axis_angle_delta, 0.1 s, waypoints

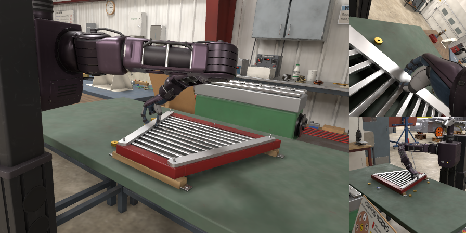R 338 -197 63, 3 -1 -100, -4 100 -1, 26, tips 12 19 105, 20 57 105, 6 57 105, -8 36 47, -19 35 43. Base. Camera -448 -582 335, 90 34 -27, 37 -93 7

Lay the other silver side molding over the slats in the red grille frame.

position: 0.0 0.0 -0.1; rotation: 0.11 0.68 0.72 0.2; gripper: 2.6; thumb: 0.0 -0.1 0.0; index: 0.0 0.2 0.0; middle: 0.0 0.2 0.0; ring: 0.0 0.0 0.0; little: 0.0 -0.1 0.0
base: 0.0 0.1 0.0
